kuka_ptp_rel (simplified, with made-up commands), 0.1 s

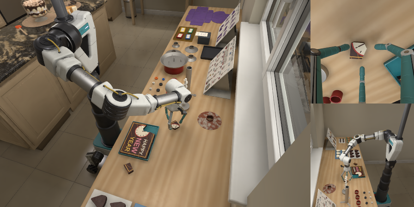R joints 72 22 -100 74 -102 70 31, 533 -28 40, -1 0 -100, -91 -40 1, 76, tips 0 -44 199, 38 22 200, -39 22 199. Torso joints 469. Base. Camera 704 -762 1002, -25 65 -72, 95 31 -5

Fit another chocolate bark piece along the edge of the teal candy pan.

PTP_REL {A1 -0.05, A2 0.19, A3 0.13, A4 0.05, A5 0.18, A6 -0.10, A7 -0.52}
GRIP(75.8)
